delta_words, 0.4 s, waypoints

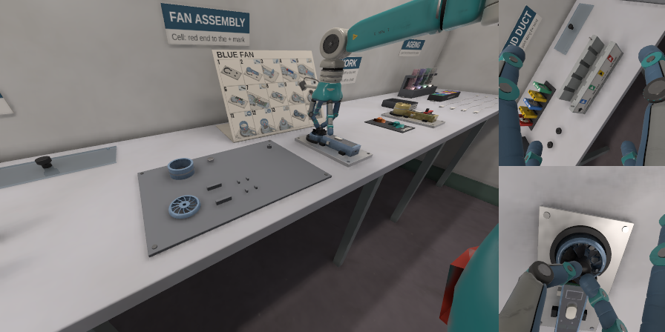R 228 192 568, 0 100 1, 100 0 -7, 2, tips 0 -9 123, 92 0 112, 0 6 121, -94 0 111. L -411 -121 -169, -14 62 77, 98 -1 19, 126, tips 0 73 123, 73 0 123, 0 -73 123, -73 0 123. Base. Head -38 32. Camera 248, 0 52 85, 100 0 0

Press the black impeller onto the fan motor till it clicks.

R right 1 down 14 near 1 tipnear 1 open 12t500497501i501500499m500510505r497500497 L away 1 tipaway 0 B500500500
